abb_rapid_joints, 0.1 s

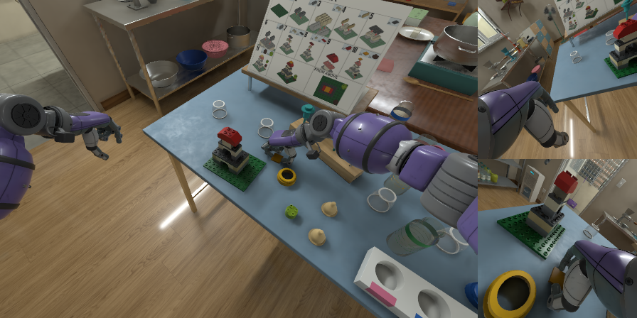R joints 82 31 -77 58 96 -41 -46, 594 -126 756, 0 0 -100, 52 85 0, 15, tips 17 25 106, 18 67 107, 6 44 70, -10 41 63. L joints 43 43 -3 99 50 -75 -6, 531 340 888, 0 0 -100, -97 26 0, 27, tips 14 -18 124, 15 -76 125, 7 -43 74, -10 -41 66. Torso joints 439. Base. Head 0 52. Camera 158 0 1316, 62 0 -79, 0 -100 0
T_ROB_R: MoveAbsJ [81.8,30.7,-77.4,58.4,95.7,-41.2,-46.4], vmax, fine, tool0;
T_ROB_R: g_MoveTo 15.4;
T_ROB_R: Set_thumb [16.8,25.1,106.3];
T_ROB_R: Set_index [17.5,67.4,107.2];
T_ROB_R: Set_middle [6.0,43.7,70.4];
T_ROB_R: Set_ring [-9.8,40.6,62.7];
T_ROB_L: MoveAbsJ [42.8,43.2,-3.4,98.8,50.0,-74.9,-5.7], vmax, fine, tool0;
T_ROB_L: g_MoveTo 26.8;
T_ROB_L: Set_thumb [14.4,-17.8,124.3];
T_ROB_L: Set_index [15.0,-75.7,125.1];
T_ROB_L: Set_middle [6.5,-43.3,74.3];
T_ROB_L: Set_ring [-9.8,-40.7,65.6];
Set_torso [439.5];
Set_base [0.0,0.0,0.0];
Set_head [0.0,52.1];

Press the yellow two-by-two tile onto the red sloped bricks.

T_ROB_R: MoveAbsJ [82.3,31.4,-77.5,59.8,95.2,-41.7,-45.2], vmax, fine, tool0;
T_ROB_R: g_MoveTo 0.8;
T_ROB_R: Set_thumb [18.1,38.0,102.1];
T_ROB_R: Set_index [19.8,53.4,102.0];
T_ROB_R: Set_middle [6.0,43.7,68.1];
T_ROB_R: Set_ring [-9.8,40.6,60.0];
T_ROB_L: MoveAbsJ [42.8,43.2,-3.3,98.9,50.0,-74.9,-5.7], vmax, fine, tool0;
T_ROB_L: Set_thumb [14.5,-17.4,124.3];
T_ROB_L: Set_index [15.0,-75.8,124.9];
T_ROB_L: Set_middle [6.5,-43.3,74.4];
T_ROB_L: Set_ring [-9.9,-41.0,65.5];
Set_base [0.1,-0.1,0.0];
Set_head [-0.1,51.9];
